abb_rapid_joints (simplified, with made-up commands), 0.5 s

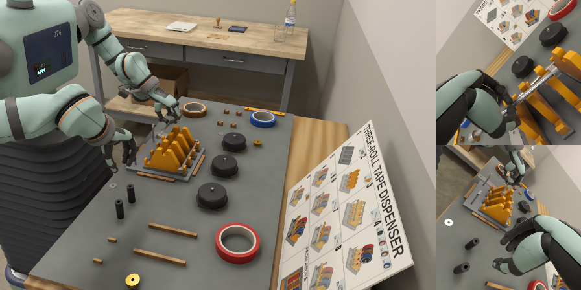R joints 51 84 -42 115 128 -68 -16, 435 -248 170, 0 -1 -100, 31 95 -1, 22, tips 12 22 105, 20 56 105, 5 56 105. L joints 37 15 -39 127 50 -140 104, 436 50 116, 13 0 -99, -99 0 -13, 0, tips 15 -30 90, 16 -45 92, 5 -37 53. Torso joints 237. Base. Camera 775 -786 621, -18 82 -54, 97 25 5
T_ROB_R: MoveAbsJ [51.1,84.0,-42.0,115.1,127.6,-67.6,-16.3], v10, fine, tool0;
T_ROB_R: g_MoveTo 21.7;
T_ROB_R: Set_thumb [12.2,21.8,104.7];
T_ROB_R: Set_index [19.6,56.5,105.1];
T_ROB_R: Set_middle [4.9,55.6,105.1];
T_ROB_L: MoveAbsJ [37.5,14.9,-39.2,126.6,50.1,-140.3,103.5], v10, fine, tool0;
T_ROB_L: g_MoveTo 0.0;
T_ROB_L: Set_thumb [14.6,-29.9,90.5];
T_ROB_L: Set_index [15.8,-45.2,92.0];
T_ROB_L: Set_middle [5.4,-37.4,53.1];
Set_torso [236.6];
Set_base [0.0,0.0,0.0];

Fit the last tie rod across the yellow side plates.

T_ROB_R: MoveAbsJ [51.1,83.9,-42.0,115.0,127.4,-67.6,-16.3], v10, fine, tool0;
T_ROB_R: g_MoveTo 21.1;
T_ROB_R: Set_thumb [11.9,21.1,104.7];
T_ROB_R: Set_index [19.6,56.6,105.1];
T_ROB_R: Set_middle [4.9,55.7,105.1];
T_ROB_L: MoveAbsJ [37.4,13.7,-53.1,121.6,39.8,-133.6,110.4], v150, fine, tool0;
T_ROB_L: g_MoveTo 0.3;
T_ROB_L: Set_thumb [15.6,-33.6,88.9];
T_ROB_L: Set_index [16.4,-41.3,89.0];
T_ROB_L: Set_middle [5.5,-37.5,53.0];
Set_base [-0.1,0.0,0.0];
